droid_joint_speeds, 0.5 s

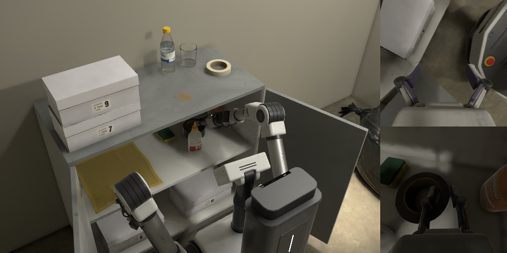R joints 144 14 95 106 -14 51, 740 -285 505, 80 24 -55, 28 -96 0, 32. L joints 167 13 142 0 -18 115, 374 235 407, 12 -22 -97, -88 -48 0, 96. Torso joints 23. Camera -625 636 1844, 65 -41 -64, -54 -84 -1

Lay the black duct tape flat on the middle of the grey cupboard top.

[0.05, 0.05, -0.02, -1.08, 0.01, 0.97, 0.66, 0.00, 0.00, 0.00, 0.00, 0.00, 0.00, 0.00, 0.000]
